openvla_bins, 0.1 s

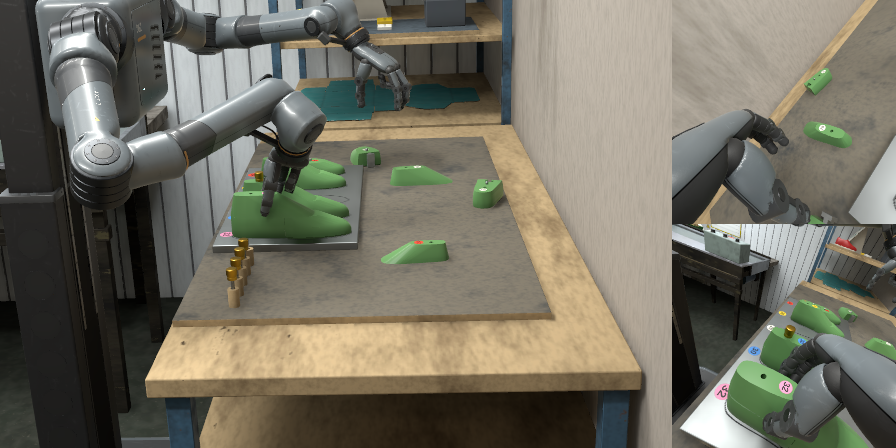R -126 -41 1823, -28 90 34, 5 -34 94, 43, tips 17 14 124, 26 73 125, 6 76 125, -14 43 56. L 100 -273 2216, 4 95 32, -91 -9 39, 74, tips 17 -1 123, 28 -92 125, 6 -92 125, -13 -40 66. Base. Camera 634, -4 -95 -32

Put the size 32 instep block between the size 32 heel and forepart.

128 125 127 128 128 128 122 128 127 128 128 130 128 128 130 128 128 128 128 128 128 128 128 128 128 198 128 128 128 128 128 128 128 128 128 128 128 128 128 128 128
